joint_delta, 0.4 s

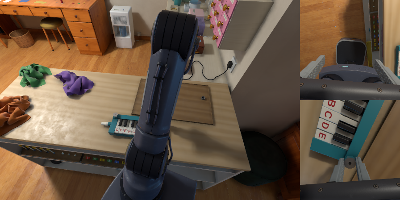R joints 86 12 3 130 -10 19 -116, 91 -478 845, 0 0 -100, 67 -74 -1, 24. L joints -37 18 3 86 -16 89 42, 375 43 1174, 0 0 -100, 0 -100 0, 110. Torso joints 529. Base. Head -68 52. Camera -1 -71 1536, 23 -57 -79, -93 -37 0

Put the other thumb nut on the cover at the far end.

R379504364502611494965494 L500500500499500501500500 B500500500
